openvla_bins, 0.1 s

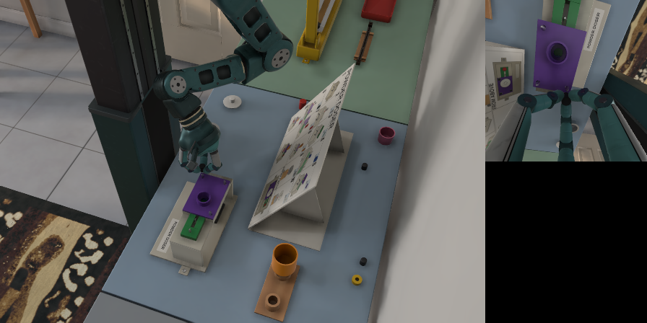R -99 12 1268, -1 62 79, -80 -48 37, 10, tips 0 -13 151, 12 7 151, -12 7 152. Base. Camera 1159, 0 -62 -78

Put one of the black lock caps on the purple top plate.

127 130 131 128 128 128 0 128 128 128 128 128 128 128 128 128 128 128 128
